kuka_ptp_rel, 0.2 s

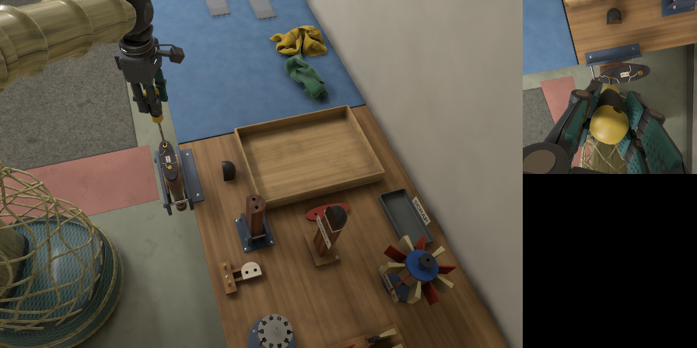R joints 135 14 59 108 130 66 83, 606 93 309, 1 -1 -100, -19 -98 1, 31. Torso joints 642. Base. Camera 808 -522 983, 5 53 -85, 100 -2 5

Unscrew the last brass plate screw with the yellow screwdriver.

PTP_REL {A1 -3.22, A2 1.87, A3 3.67, A4 0.07, A5 -3.41, A6 2.97, A7 -22.15}
GRIP(0.4)
